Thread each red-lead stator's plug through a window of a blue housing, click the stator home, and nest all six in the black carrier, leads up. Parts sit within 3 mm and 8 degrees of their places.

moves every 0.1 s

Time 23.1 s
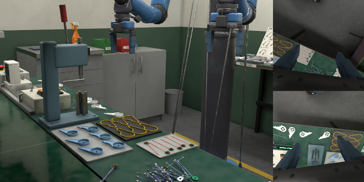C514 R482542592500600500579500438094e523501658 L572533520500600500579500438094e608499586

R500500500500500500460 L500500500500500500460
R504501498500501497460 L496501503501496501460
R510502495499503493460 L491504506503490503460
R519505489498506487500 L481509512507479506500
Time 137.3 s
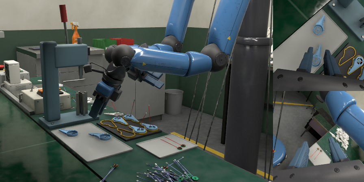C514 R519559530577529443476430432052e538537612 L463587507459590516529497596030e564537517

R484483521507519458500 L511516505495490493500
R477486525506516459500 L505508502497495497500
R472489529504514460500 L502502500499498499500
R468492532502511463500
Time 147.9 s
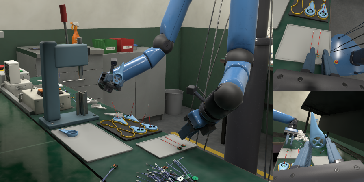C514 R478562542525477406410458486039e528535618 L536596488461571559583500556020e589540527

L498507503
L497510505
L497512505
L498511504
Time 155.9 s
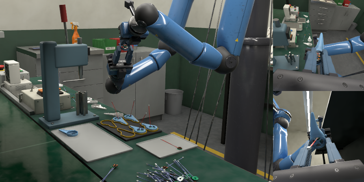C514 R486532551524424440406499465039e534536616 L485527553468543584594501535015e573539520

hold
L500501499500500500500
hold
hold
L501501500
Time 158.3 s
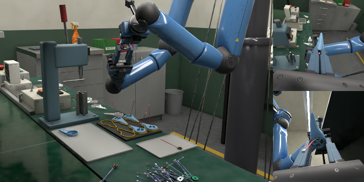C514 R486532551523424440406499465039e534536616 L486526552467543584593501536006e573539520

L500502502
L499503503501498498500
L498503503501495496500
L499503502501495496500
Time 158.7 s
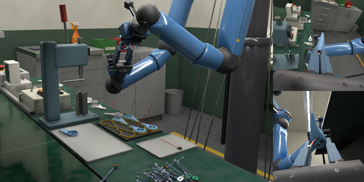C514 R486532551523423440406499465039e534536616 L485527553465543583592497540006e574539520

L499504503501497498500
L499505504501498499500
L499506504
L498506505
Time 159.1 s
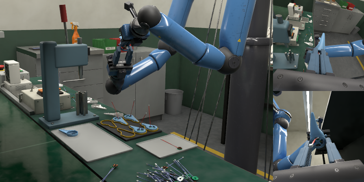C514 R486533551523423440406499465039e534536616 L485528554463542583591496542006e576539521

L498506505
L499506505
hold
hold
L500502501
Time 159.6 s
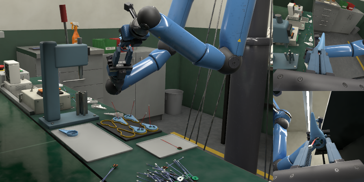C514 R486533552523423440406499465039e534536616 L485528554463542583591495542006e576539521

L500499499
L502495495
R501498498 L505493490500500499523
R501502498504500502500 L507499485500498499500
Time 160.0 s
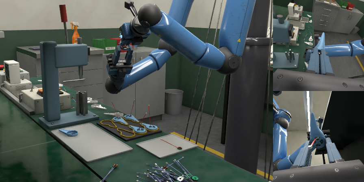C514 R486532551523424440406499465039e534536616 L486526552464543583591494542006e575539520

R500506497509500505500 L508509481500495499500
R500511496516499508500 L509524478500492498500
R501516494522499511500 L507535475499490496500
R501520494525499513500 L502541474499489496500
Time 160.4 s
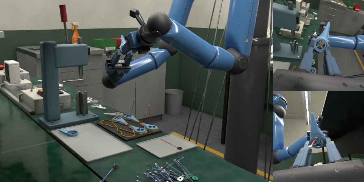C514 R486537549532443425407496463039e535537619 L489536542456544578585491552029e584540522

R501521494526499514500 L496543474498489496500
R501522494527499515500 L489544475497489496500
R501522495528499515500 L484543476496489496500
R501522497527499514500 L479542477495489496500
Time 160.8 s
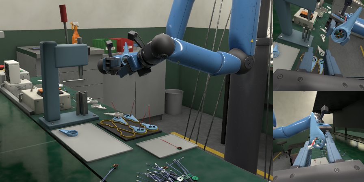C514 R487547546542486410409491459039e537537621 L485555531447550569574489566029e587540524

R501522498527499514500 L473539478495489496500
R500522498527499514500 L469536481494490496500
R499522498527499514500 L465534482493491496500
R498522499527498514500 L461532484493492496500
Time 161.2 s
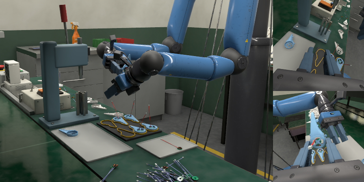C514 R487556545541532415412490454039e538538621 L472572522441558556563490577029e580540520

R496521500528498514500 L459529487493493497500
R493521500528499514500 L457525489493494497500
R491520500527499515500 L456522490493495497500
R487519499527499515500 L456518492493495498500
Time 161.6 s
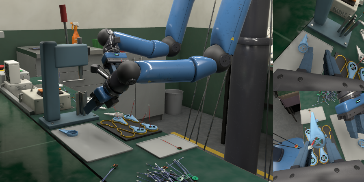C514 R484566545531572438415492448039e536537617 L453585516440566544556495583029e564536516

R484519499527499514500 L459514494494496498500
R481518499527499514500 L469509497496497498500
R478517498527499514500 L480505498497498499500
R476518498526499514500 L490502499
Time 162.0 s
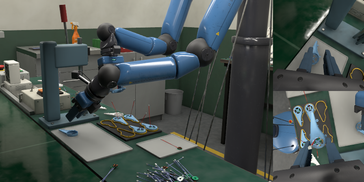C514 R475574544514595474417497444039e530533607 L439590514440571537552499585029e550531513

R475521497523499513500
R481530498516499509500
R488539499509499506500
R495542500
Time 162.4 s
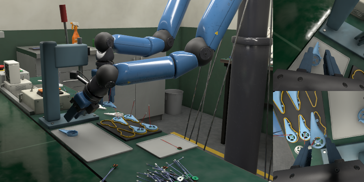C514 R467588543501600500418500443039e526529598 L439590514440571537552500586029e549531513

R499538501500500501500
R500526501
R501514500
R501506500
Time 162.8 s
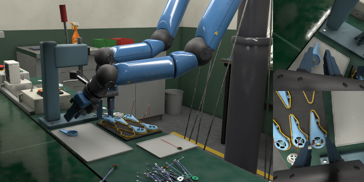C514 R467600543500600500418500443039e525528597 L439590514440571537552500586029e549531513

hold
hold
hold
R500502500 L495504503500500500505
